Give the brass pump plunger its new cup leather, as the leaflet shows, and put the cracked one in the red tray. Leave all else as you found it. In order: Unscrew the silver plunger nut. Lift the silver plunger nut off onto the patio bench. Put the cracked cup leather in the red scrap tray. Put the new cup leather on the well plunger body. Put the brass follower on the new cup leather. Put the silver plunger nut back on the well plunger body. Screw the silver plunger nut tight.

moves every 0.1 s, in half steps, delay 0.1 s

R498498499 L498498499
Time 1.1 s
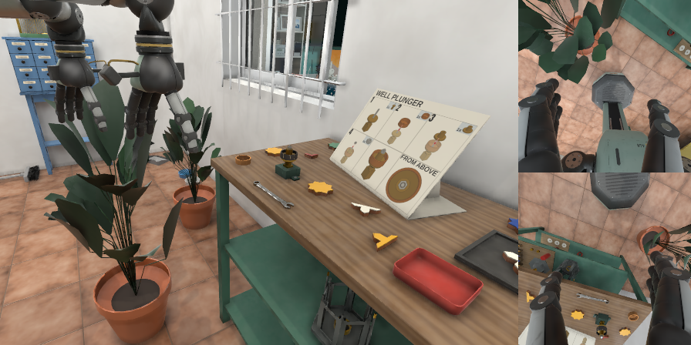C524 R454543385500600499417500555126t500425645i523574647m500574647r477574647e435485311 L391548431499600500583501444126t500576645i523426647m500426647r477426647e324487392

R498500499 L498500499
hold
Re511496499 Le498496509
hold
Re520492498 Le496494515
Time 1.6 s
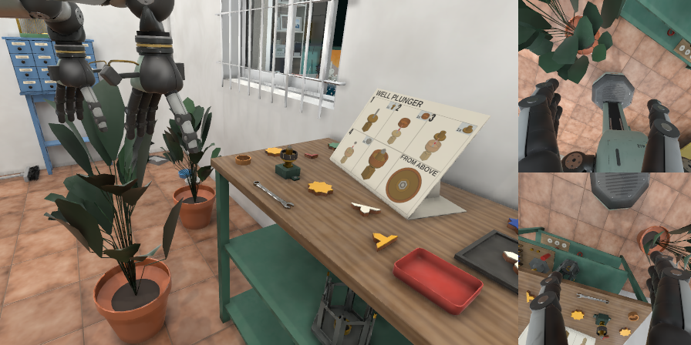C524 R454543385500600499417500555126t500425645i523574647m500574647r477574647e435484311 L391548431499600500583501444126t500576645i523426647m500426647r477426647e324486393

Re525492497 Le493492518
Re528490497 Le492488519
Re528488497 Le492488519
Re528486497 Le492488522
R500500497e529486495 Le491486524
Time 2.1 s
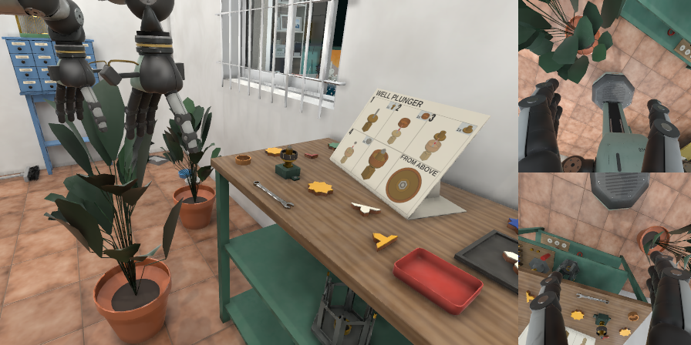C524 R454543385500600499417500555126t500425645i523574647m500574647r477574647e441481310 L391549431499600500583501444126t500576645i523426647m500426647r477426647e322483397

Re531484497 Le491484524
Re532484498 L498500499e493484525
Re531482500 Le491482527
R498500499e531480500 Le493480525
Re531480500 Le494480526
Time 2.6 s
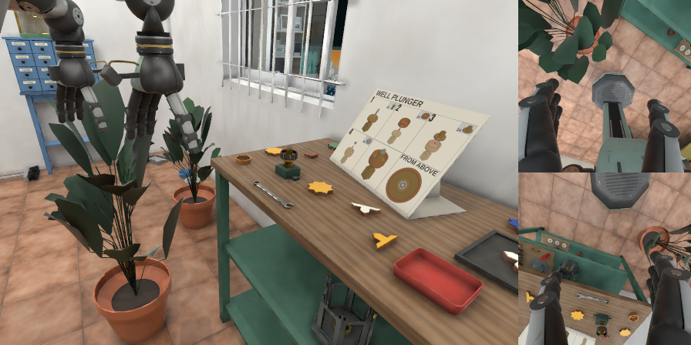C524 R454543385500600499417500555126t500425645i523574647m500574647r477574647e449477308 L391549431499600500583501444126t500576645i523426647m500426647r477426647e319479403

Re532480502 Le494478526
Re530478504 Le494478526
Re529476503 L500500497e497476526
Re527476504 Le497476526
Re526476506 Le500476526
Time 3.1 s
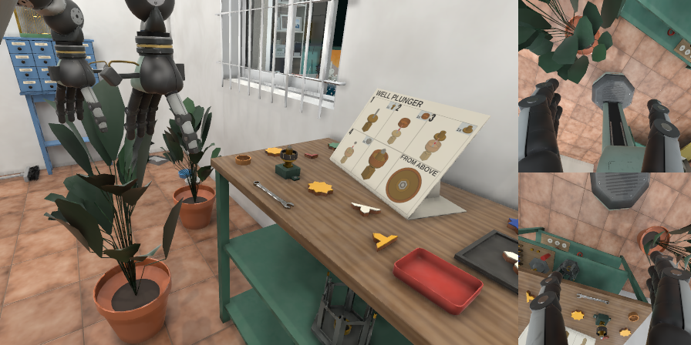C524 R454543385500600499417500555126t500425645i523574647m500574647r477574647e458470308 L392549430499600500583501444126t500576645i523426647m500426647r477426647e317472410

Re525476507 Le501476524
Re525476507 Le502476523
R498500499e524476509 Le502476523
Re521476509 Le502476523
Re520476511 Le504476521
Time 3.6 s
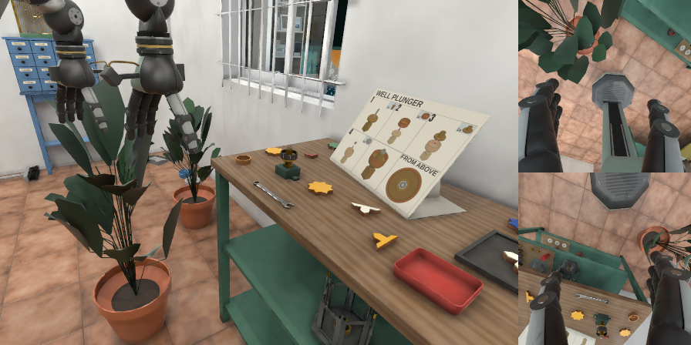C524 R454543385500600499417500555126t500425645i523574647m500574647r477574647e464464308 L392549430499600500583501444126t500576645i523426647m500426647r477426647e316465416

Re520476511 Le506476521
Re518476512 Le506476521
Re517476511 L498498499e508476519
Re516476513 Le509476518
Re516476513 Le509476518
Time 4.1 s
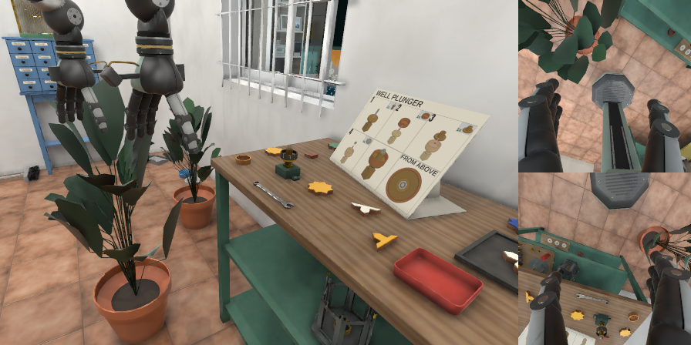C524 R454543385500600499417500555126t500425645i523574647m500574647r477574647e470457311 L391549431499600500583501444126t500576645i523426647m500426647r477426647e317458422

Re514476514 Le511476519
Re514476514 Le511478519
Re513476516 Le512478517
Re513476516 Le513476516
Re512476517 Le513478516
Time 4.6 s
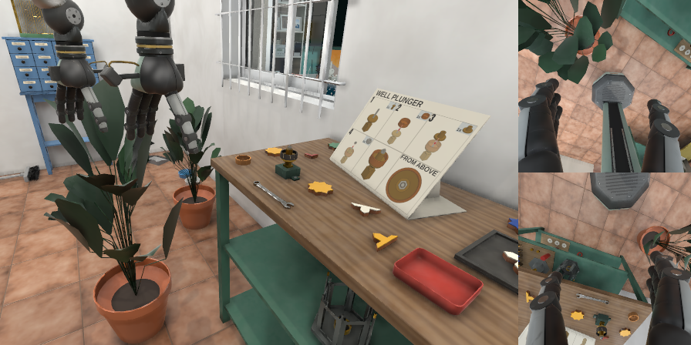C524 R454543385500600499417500555126t500425645i523574647m500574647r477574647e474449314 L392549430499600500583501444126t500576645i523426647m500426647r477426647e319452426

Re512476517 L498498499e513478516
Re512476517 Le515478517
Re511476519 Le516478515
R498496499e511476519 Le516478515
Re509478518 Le514480514
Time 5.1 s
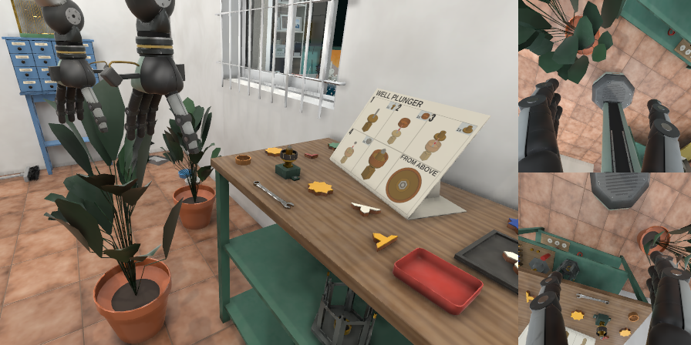C524 R454543385500600499417500555126t500425645i523574647m500574647r477574647e477442317 L392549431499600500582501443126t500576645i523426647m500426647r477426647e322445430

Re507482516 Le513484513
R500498497e506486515 Le512486510
Re504486514 Le511488509
Re504488514 L498496499e511490509
Re503490513 Le509492508
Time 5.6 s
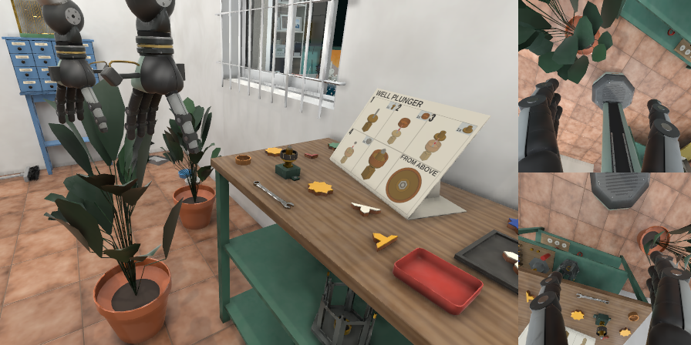C524 R454543385500600499417500555126t500425645i523574647m500574647r477574647e479437321 L392549430499600500582500443126t500576645i523426647m500426647r477426647e325440433

Re504492511 Le511492506
hold
Re502494510 Le509496505
hold
R498496499e501494508 Le507496503
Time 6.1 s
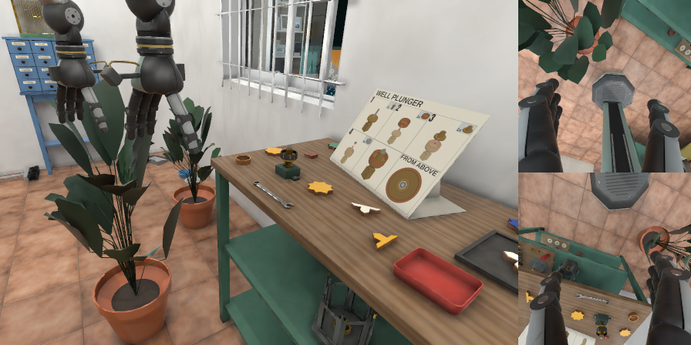C524 R454543385500600500417500555126t500425645i523574647m500574647r477574647e480435323 L391548431499600500582501443126t500576645i523426647m500426647r477426647e326438435

hold
hold
hold
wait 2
Li500495498r500495498
Li500485492r500485492
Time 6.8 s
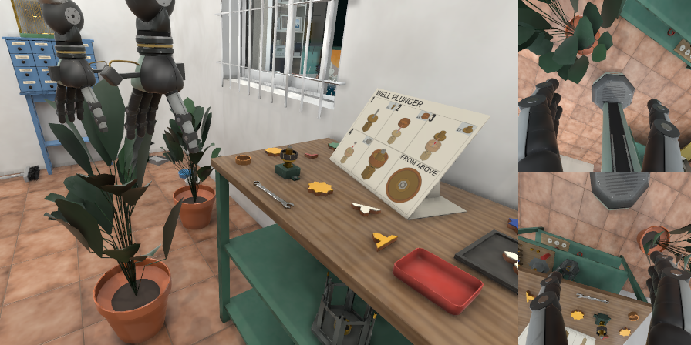C524 R454543385500600500417500555126t500425645i523574647m500574647r477574647e480434323 L391549431499600500582500443126t500576645i523426647m500426647r477426647e327437435

Li500483491r500483491
Li500478486r500478486
Li500484489r500484489
Li500490492r500490492
hold
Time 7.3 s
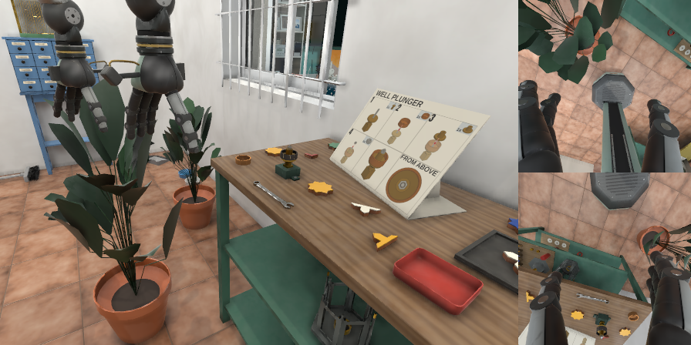C524 R454543385500600500417500555126t500425645i523574647m500574647r477574647e480434323 L391549431500600500582500443126t500576645i523401633m500426647r477401633e327437435

hold
hold
Ri500506498r500506498
Ri500516492r500516492
Ri500516492r500516492
Ri500521486r500521486
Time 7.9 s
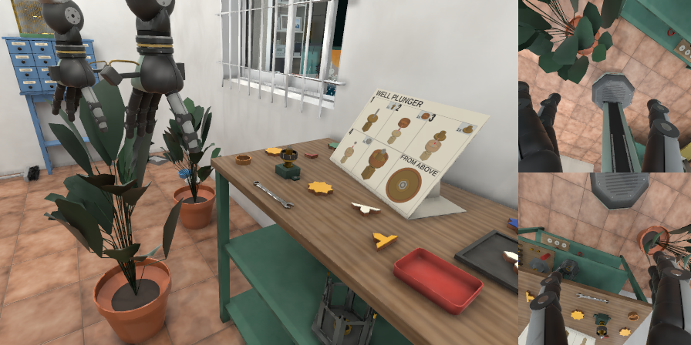C524 R454543385500600500417500555126t500425645i523580644m500574647r477580644e480434323 L391549431500600500582500443126t500576645i523398629m500426647r477398629e327437435

Ri500515489r500515489
Ri500511491r500511491
hold
hold
R503502493500486500500t500502500m500498500e510512500 L513500497500504500500t500498500m500502500e513514506
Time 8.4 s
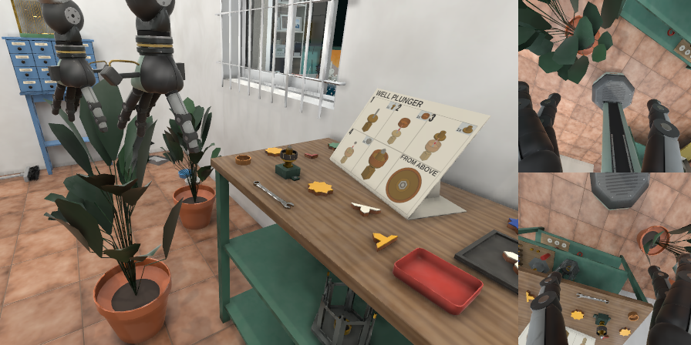C524 R454543385500600500417500555126t500424645i523602630m500574647r477602630e480434323 L391549431500600500582500443126t500576645i523398629m500426647r477398629e327437435

R509504486500470500500t500506500m500495500e522526492 L528500497500510500500t500495500m500506500e527524511
R520510478500446500500t500509500m500492500e538546482 L551504497502520501500t500492500m500509500e549520503
R530514470500424500500t500510500m500490500e541550471 L573506495500528500500t500490500m500510500e572512491
R536518462500410500500t500510500m500490500 L590506493500532500500t500490500m500510500
R536518459501402498500t500508500m500490500e527530460 L593506493501534498500t500491500m500510500
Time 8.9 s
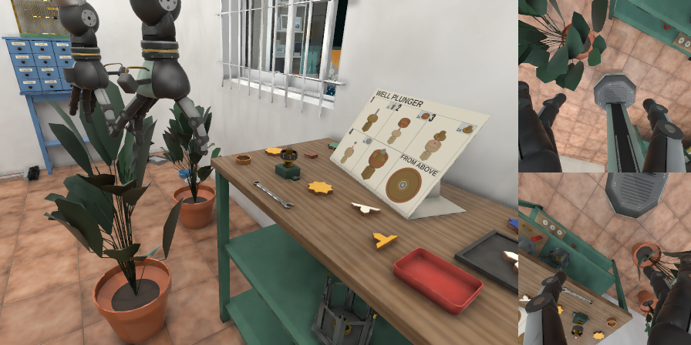C524 R458545381500600499402500519114t500433645i523603629m500565647r477603629e487442318 L402550430499600500574500432114t500567645i523398629m500436647r477398629e336440435

R536516459501400498500t500507499m500490499e526530459 L580504493501532498500t500493500m500510500
R531516461500402500500t500506499m500490499e519520461 L562502496501526498500t500494500m500511500
R526514467498414499500t500506500m500496500e512514469 L542502498501518498500t500494499m500511499
R521512474500430497500t500507500m500496500e515524471 L526502500500510497500t500493499m500511495
R515508481501450498500t500499500i500500501m500494500r500500501e512528482 L510500500498504499500t500492499m500511490
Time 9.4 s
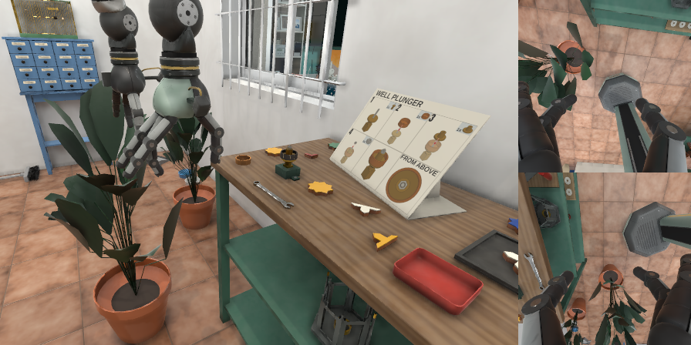C524 R469550370500600500424500435089t500444645i523603629m500550646r477603629e493448307 L423551429499600501553501415087t500556646i523398629m500452647r477398629e355443429

R507504488500468500500t500508501i500496504m500479499r500496504 Lt500492499m500511487
Rt500500499i500499500m500500501r500499500 Lt500491497m500510489
R497498497500496500500t500503499m500505500 L496498499501500498500t500491494m500509494
Rt500503499i500503497m500508500r500503497 Lt500491491m500510497
Rt500503500i500502498m500504500r500502498 Lt500490488m500510499
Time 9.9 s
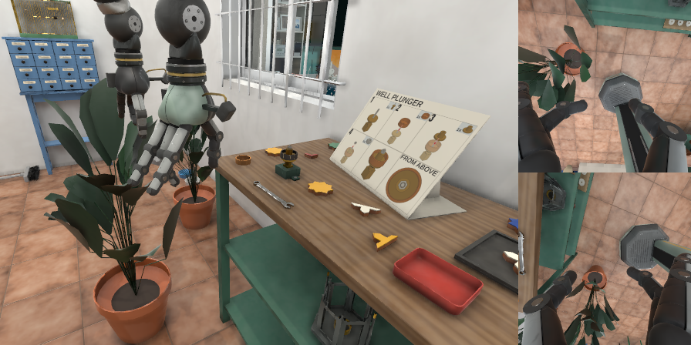C524 R471551367500600500444500417079t500448645i523599632m500544647r477599632e495452303 L425551429500600500552500414057t500544643i523398629m500470632r477398629e356443428

Rt500502500m500502500 Lt500490489m500510499
Lt500491493m500505500
L496498499t500493497m500505500
R496496499i500503498r500503498 L493496499t500494500
Lt500494501m500502500
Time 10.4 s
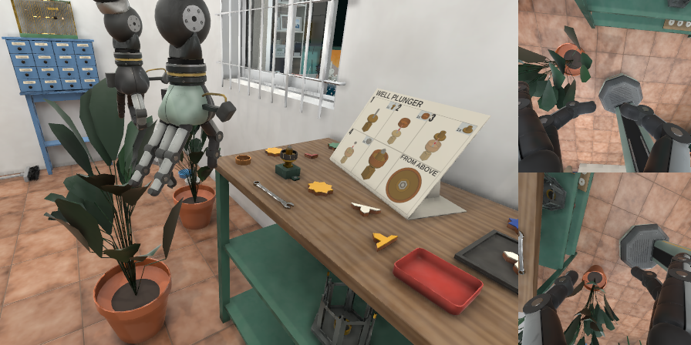C524 R471551367500600500444500417080t500450645i523598633m500548647r477598633e495452303 L425551429500600500552500414030t500529628i523398629m500481631r477398629e356443428

Ri500504496r500504496 L496498499t500493501
Ri500503497r500503497
Lt500495500
Lt500498499
Lt500497498i500502502m500506497r500502502 B501500499
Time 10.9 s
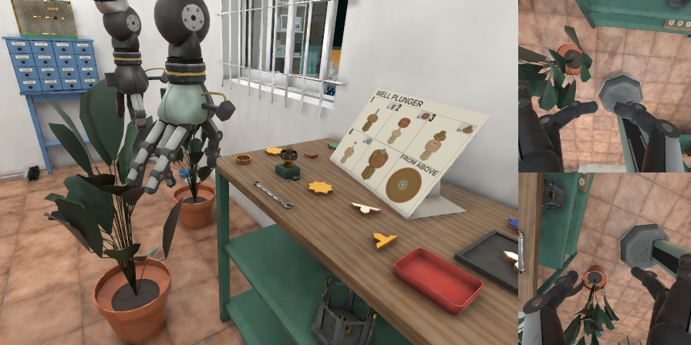C524 R471551367500600500444500417080t500450645i523602629m500548647r477602630e495452303 L424551429500600500552500414021t500522630i523398629m500483631r477398629e356443428

Lt500498499i500499500m500501500r500499500 B506499498
Lt500498499i500500501m500503499r500500501 B512498496
Lt500499500i500500499m500497501r500500499 B518497493
B524496491
Li500499499r500499499 B531495489
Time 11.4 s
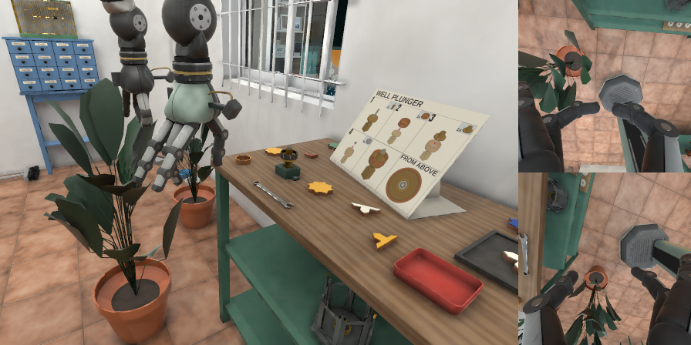C524 R475551369500600500443500418080t500450645i523602629m500548647r477602629e498452304 L429551431500600500550500414015t500519628i523399630m500486630r477399630e361443432

B536494486
B540493484
B543493484
B547492482
R497498500 B549492481
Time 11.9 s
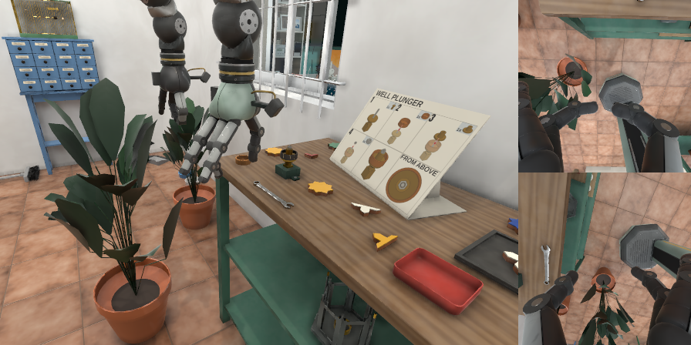C524 R492551378500600500439500421080t500450645i523602629m500548647r477602629e512452312 L449551442500600500546500411018t500519629i523397629m500484630r477397629e381443446

B552491480
B554491480
B554491480
B554491479
B552491480
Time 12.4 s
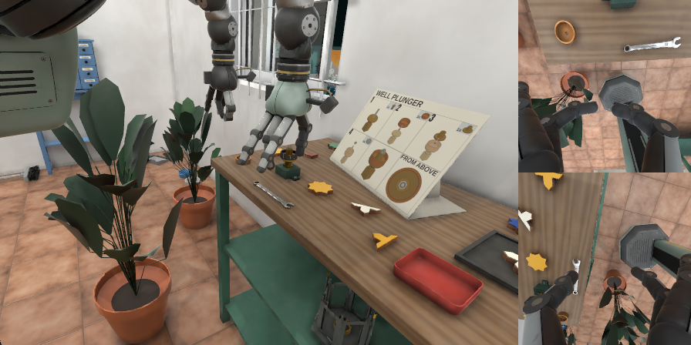C524 R517551388500600500433500426080t500450645i523602629m500548647r477602629e532452320 L480551455500600500539500408018t500519629i523397629m500484630r477397629e412443465

B550491481
B547492482
B545493483
B541493484
B537494486
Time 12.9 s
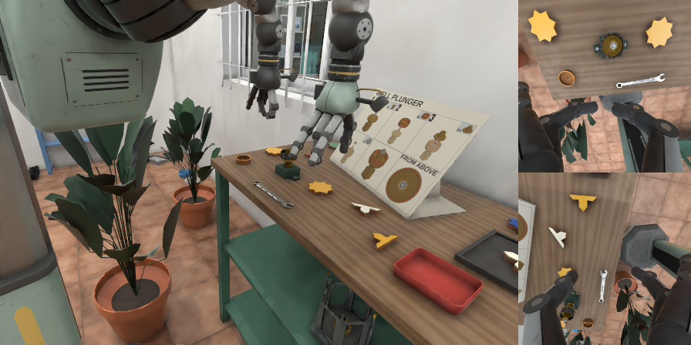C524 R541551395500600500428500431080t500450645i523602629m500548647r477602629e551452327 L509551465500600500532500405018t500519629i523397629m500484630r477397629e442443480

B531495488
B527496490
B520496492
B515497494
B508499497
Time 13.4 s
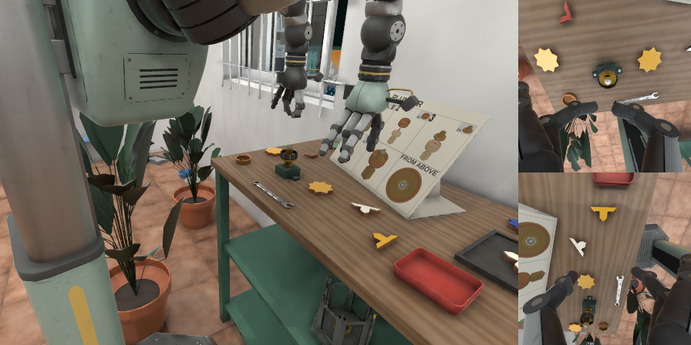C524 R556551399500600500425500434080t500450645i523602629m500548647r477602629e563451330 L527551471500600500528500404018t500519629i523397629m500484630r477397629e461443488

hold
hold
hold
hold
hold
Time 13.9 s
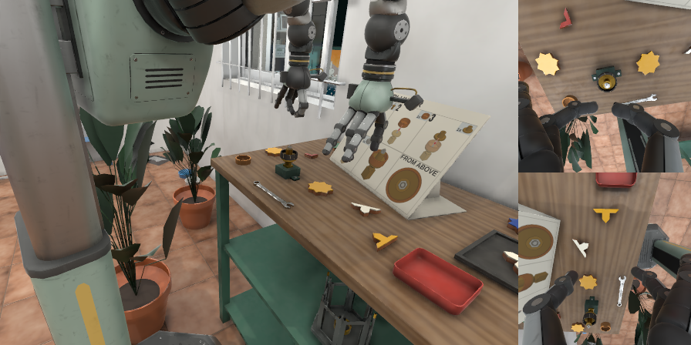C524 R558551400500600500424500435080t500450645i523602629m500548647r477602629e564451331 L529551471500600500527500404018t500519629i523397629m500484630r477397629e463443489

hold
hold
hold
L494510498500506500500
L493524497500512500500
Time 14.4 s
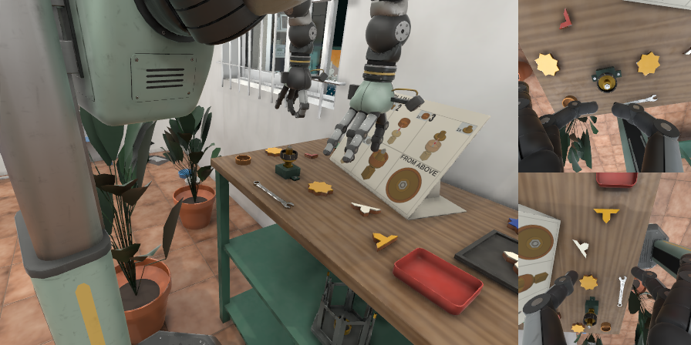C524 R558551400500600500424500435080t500450645i523602629m500548647r477602629e564452331 L529551471500600500527500404018t500519629i523397629m500484630r477397629e463443489

L491544495500522500500
L491560492500530500500
L489564491500532500500e517546511
L489554491500528497500e511544514
L491538495500520497500e508530509
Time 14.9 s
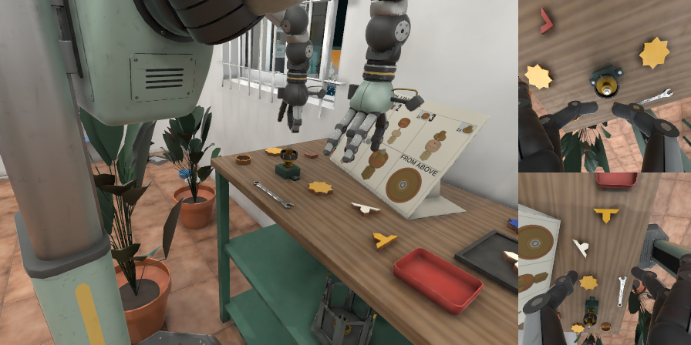C524 R558551400500600500424500435080t500450645i523602629m500548647r477602629e564452331 L527564469499600500506500400018t500519629i523397629m500484630r477397629e467450490

L493524499500512500500
L494510498500506500500
hold
L497498500
hold
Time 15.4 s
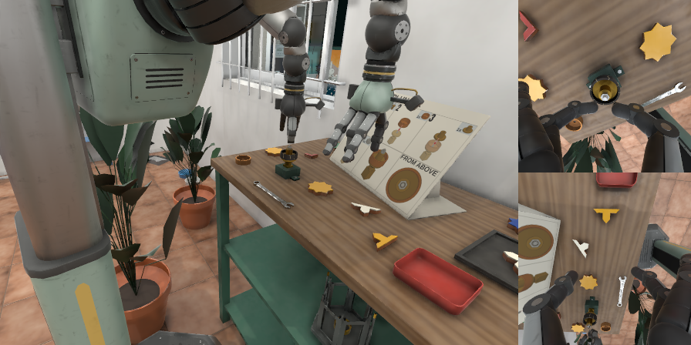C524 R558551400500600500424500435080t500450645i523602629m500548647r477602629e564452331 L526570468500600500495500400018t500519629i523397629m500484630r477397629e468454491

hold
L497502500500510500500
L498504499500522500500
L498506499500532500500
L497510500500540500500
L497512500500542500500
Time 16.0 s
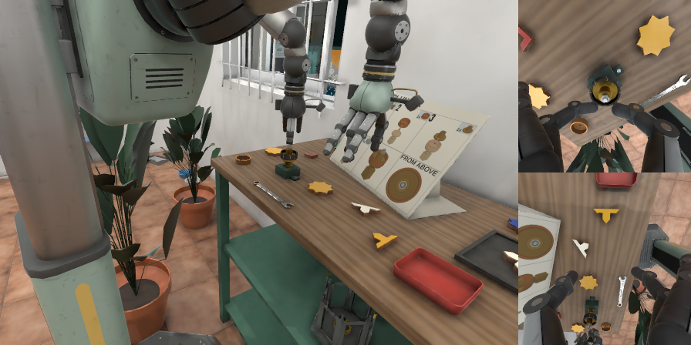C524 R558551400500600500424500435080t500450645i523602629m500548647r477602629e564452331 L527572469500600500480500402018t500519629i523397629m500484630r477397629e469454490

L497512500500540500500
L497512500500526500500
L497514500498512499500
L497510500
L497502500501500498500
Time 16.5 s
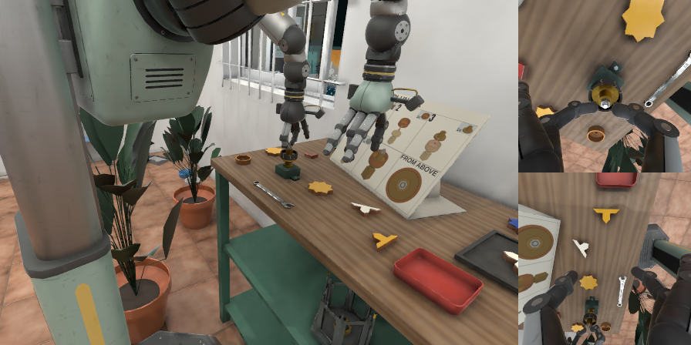C524 R558551400500600500424500435080t500450645i523602629m500548647r477602629e564452331 L527576468500600500452500412018t500519629i523397629m500484630r477397629e470454488

hold
hold
L497498500
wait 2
L497498500500498500500t500496500m500503500
L497498500500496500500t500495500m500504500
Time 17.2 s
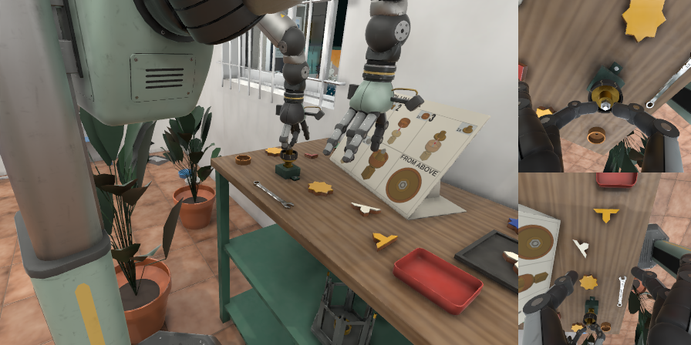C524 R558551400500600500424500435080t500450645i523602629m500548647r477602629e564452331 L527576469500600500452500412018t500519629i523397629m500484630r477397629e470455488

L496498499500494500500m500504500
L497498500500494500500t500496500m500504500
L497500500500494500500m500504500
L497500500500494500500t500502500m500504500
L497500500500494500500t500499499m500504498
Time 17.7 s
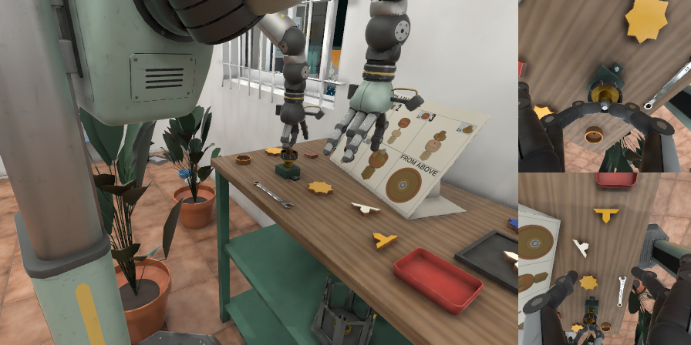C524 R558551400500600500424500435080t500450645i523602629m500548647r477602629e564452331 L527576468500600500457500410008t500514629i523397629m500488630r477397629e470455488

L497500500500492500500t500492495i500504504m500512492r500504504
L496500499498486499500i500506505m500511493r500506505
L496500499498480499500t500491495i500506505m500512493r500506505
L497500500500468500500t500491495i500506504m500513492r500506504
L497500500500456500500t500490495i500506505m500514492r500506505
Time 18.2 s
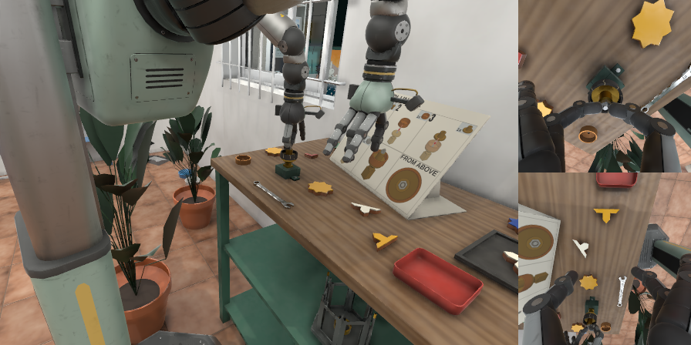C524 R558551400500600500424500435080t500450645i523602629m500548647r477602629e564452331 L527576469500600500468500405007t500514629i523403634m500489630r477403634e470456490

L496500499500440500500t500490494i500507505m500515491r500507505
L494500501500424500500
L496500502500406500500t500489494i500502501m500516490r500502501
L496500499500394500500t500489493i500502501m500517489r500502501
L496500499500390500500t500488493i500503502m500518489r500503502
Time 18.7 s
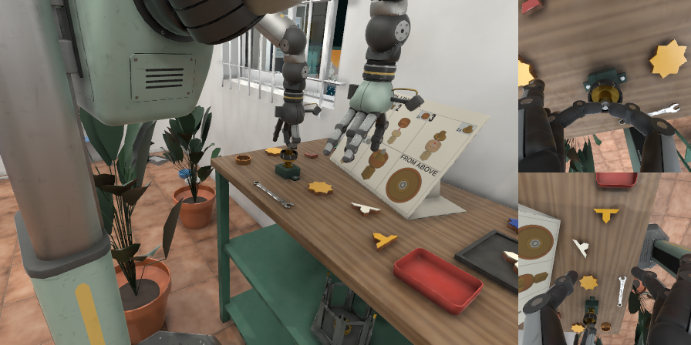C524 R558551400500600500424500435080t500450645i523602629m500548647r477602629e564452331 L526576469500600500530500405007t500514629i523411639m500489630r477411639e468461494

L496500499500388500500e498532512
L496500499500388500500t500488492i500504502m500519487r500504502
L496500499500390500500
L496500499500388500500t500487491m500520486
L497500500500388500500t500486491i500503501m500521485r500503501e497526507
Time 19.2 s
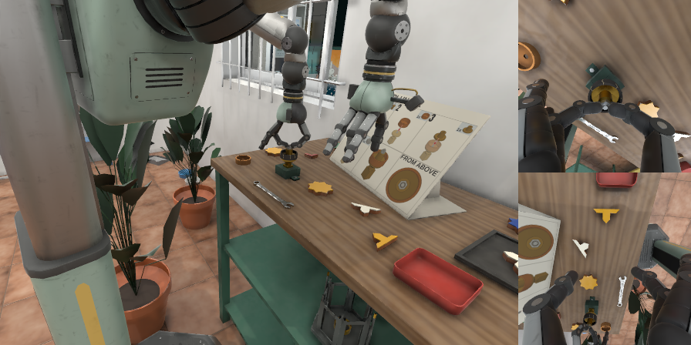C524 R558551400500600500424500435080t500450645i523602629m500548647r477602629e564451331 L526576468500600500598500479007t500514629i523415642m500489630r477415642e466470498

L497500500500390500500
L497500500500388500500t500485490i500503502m500522484r500503502e502518501
L497500500500388500500e504510498
L498500499500388500500t500485489i500503502m500524482r500503501e504504498
L498500499498388499500e501502498
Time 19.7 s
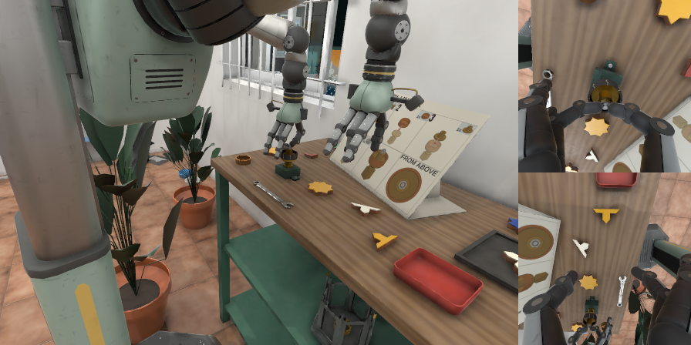C524 R558551400500600500424500435080t500450645i523602629m500548647r477602629e564452331 L526576468500600500565500576007t500514629i523419644m500489630r477419644e466475500

L497500500498388499500e503500497
L497500500500388500500r500501501e501502498
L499500502500390500500e507504495
L497500500500388500500e504506498
L499500502498390499500e501498498
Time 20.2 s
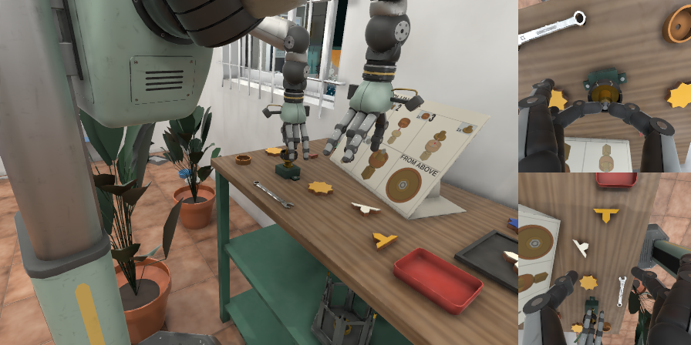C524 R558551400500600500424500435080t500450645i523602629m500548647r477602629e564452331 L527576468500600501465499594007t500514629i523421645m500489630r477421645e466475499

L497500503498390499500e501504498
L496500502500390500500e500500500
L497500503500388500500e500500500
L497500500500394500500e500502500
L496500502498416499500e500496500
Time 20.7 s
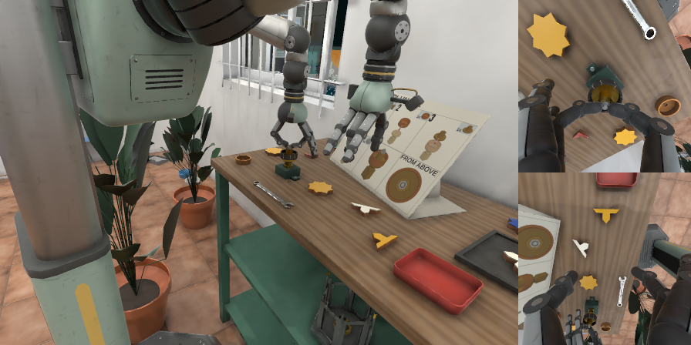C524 R558551400500600500424500435080t500450645i523602629m500548647r477602629e564452331 L527576468500600500401500516007t500514629i523421645m500489630r477422645e466474499

L496500502498444499500
L496500502500472500500
hold
hold
L497502500500504500500t500488492i500501500m500519487
